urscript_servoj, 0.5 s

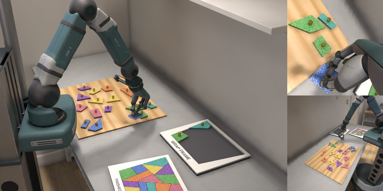R joints -32 30 124 7 -1, 421 242 71, -25 -17 -95, 80 52 -31, 5, tips 20 20 126, 22 41 116, 5 40 64. Torso joints 628. Base. Camera 302 -1335 985, 8 88 -46, 99 -11 -4
servoj([-0.5587, 0.5224, 2.1682, 0.1164, -0.0237])
rq_move(241)
set_thumb([0.020, 0.020, 0.126])
set_index([0.022, 0.041, 0.116])
set_middle([0.005, 0.040, 0.064])
set_torso([0.628])
set_base([0.000, 0.000, 0.0000])

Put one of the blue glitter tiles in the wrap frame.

servoj([-0.3254, 0.6859, 1.8325, 0.2899, -0.2316])
rq_move(255)
set_thumb([0.021, 0.025, 0.125])
set_index([0.020, 0.038, 0.114])
set_base([0.000, 0.000, 0.0002])
